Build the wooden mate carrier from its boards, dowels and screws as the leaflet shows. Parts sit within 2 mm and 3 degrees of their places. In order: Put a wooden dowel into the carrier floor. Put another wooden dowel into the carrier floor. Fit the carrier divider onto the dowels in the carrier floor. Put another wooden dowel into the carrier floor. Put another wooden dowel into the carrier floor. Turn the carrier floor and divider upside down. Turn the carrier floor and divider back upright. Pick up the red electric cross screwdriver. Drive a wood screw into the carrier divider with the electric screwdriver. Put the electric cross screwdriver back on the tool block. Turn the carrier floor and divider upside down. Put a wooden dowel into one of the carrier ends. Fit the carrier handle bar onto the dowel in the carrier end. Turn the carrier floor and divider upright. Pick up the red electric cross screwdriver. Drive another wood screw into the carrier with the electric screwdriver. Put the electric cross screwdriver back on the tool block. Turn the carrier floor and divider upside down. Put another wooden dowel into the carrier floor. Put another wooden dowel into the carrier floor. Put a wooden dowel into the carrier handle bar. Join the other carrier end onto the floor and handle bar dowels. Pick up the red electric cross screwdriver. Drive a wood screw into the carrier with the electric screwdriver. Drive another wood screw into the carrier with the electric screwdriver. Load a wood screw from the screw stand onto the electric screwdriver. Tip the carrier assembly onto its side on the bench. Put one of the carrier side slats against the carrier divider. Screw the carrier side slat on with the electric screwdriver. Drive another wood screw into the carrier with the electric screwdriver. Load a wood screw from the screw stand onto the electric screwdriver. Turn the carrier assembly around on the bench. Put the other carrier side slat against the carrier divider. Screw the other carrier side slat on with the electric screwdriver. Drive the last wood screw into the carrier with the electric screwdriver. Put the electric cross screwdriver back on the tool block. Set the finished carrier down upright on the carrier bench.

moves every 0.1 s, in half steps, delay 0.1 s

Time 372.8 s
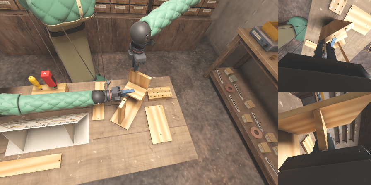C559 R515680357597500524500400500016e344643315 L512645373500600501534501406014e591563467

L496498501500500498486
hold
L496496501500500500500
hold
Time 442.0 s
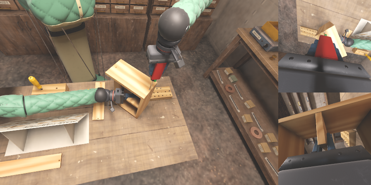C559 R521680347600500499500600500016e356634307 L532613341500600500402500480042e588569453

L498530502
L498530502
hold
L496530503
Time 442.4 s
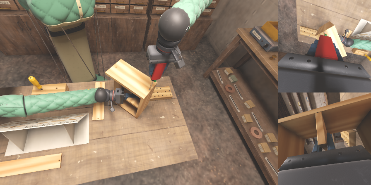C559 R521680347600500499500600500015e356634307 L532613341500600500402500480042e588570453

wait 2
L496498503
L499470504
L507460505
L518470511
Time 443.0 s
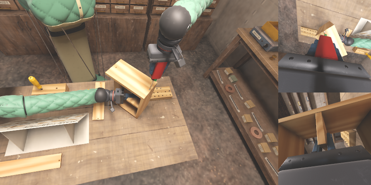C559 R521680347600500500500600500016e356634306 L533609341500600500402500482042e588568454

L540500522
L564526533
L583552544e511522561
L591566551e510526569
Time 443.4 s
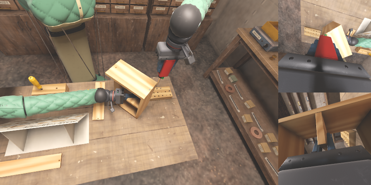C559 R521680347600500499500600500015e356633306 L545614347500600500402500482042e591570465

L591574557e509528573
L584580560e507530572
L578578561e504528568
L576580563e502524566
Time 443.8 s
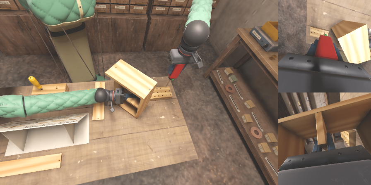C559 R521680347600500499500600500015e356633307 L564631359500600500402500482042e593574483

L571582566
L567582567
L558584566
L547578560
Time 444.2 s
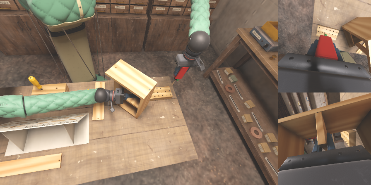C559 R521680347600500499500600500015e356633306 L578649373500600500402500482042e592579498

L533568548
L519554534
L509540517
L501528508
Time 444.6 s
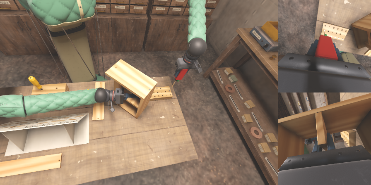C559 R521680347600500499500600500015e355633306 L584663380500600500402500482042e591582505

L496512501
L496502501
hold
hold
hold
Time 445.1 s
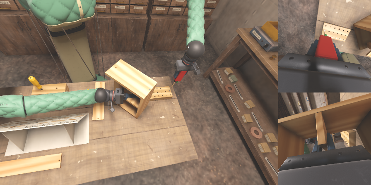C559 R521680347600500500500600500015e356633306 L584665381500600500402500482042e591583505

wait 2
L496514501
L496532499e500512474
L496536501
L498524500500500500500
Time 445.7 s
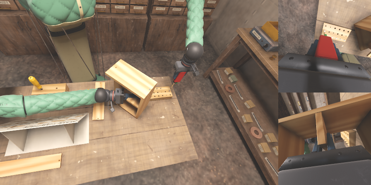C559 R521680347600500500500600500015e356633307 L584670380500600500402500482042e591584503

L498512502
hold
hold
L496494501
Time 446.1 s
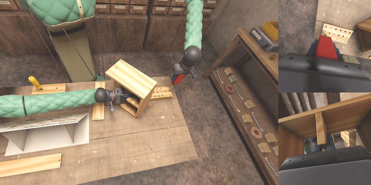C559 R521680347600500500500600500015e356633307 L584673380500600500402500482042e591585503

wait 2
L496498501
L496500501
L496502501
L496502501
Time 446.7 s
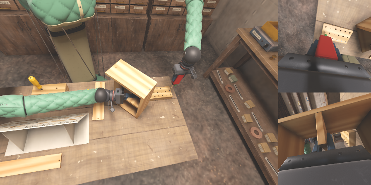C559 R521680347600500500500600500015e356633307 L584674380500600500402500482042e591585503

L496502501
L496504503
L498508502
L498508500
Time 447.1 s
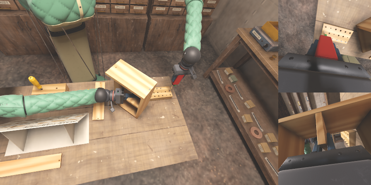C559 R521680347600500500500600500015e356633307 L584674380500600500402500482042e591586503

hold
hold
hold
L496506503
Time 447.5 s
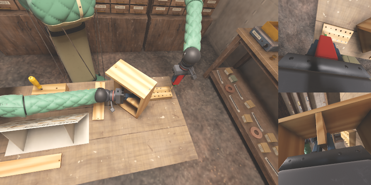C559 R521680347600500500500600500015e356633307 L584674380501600500402501482042e591586502

hold
hold
L496486503
L496460503
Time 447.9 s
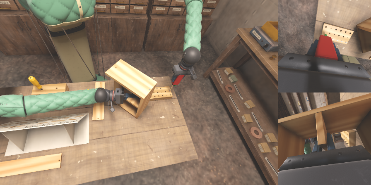C559 R521680347600500500500600500015e356633307 L584674380500600500402500482042e591586503

L496422501
L492394499
L478374499
L460370500e507460491
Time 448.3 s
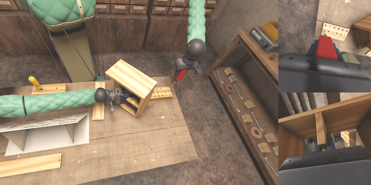C559 R521680347600500500500600500015e356633306 L582656380500600500402500482042e591580505

L441370501
L425376499
L413386499
L406394496
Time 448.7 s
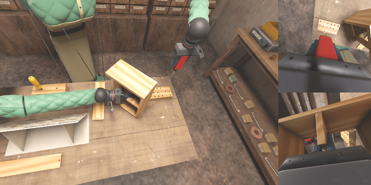C559 R521680347600500500500600500015e356633306 L569632380501600500402500482042e592573505

L398400497
L392404496e504478445
L386412495e505474439
L384418493
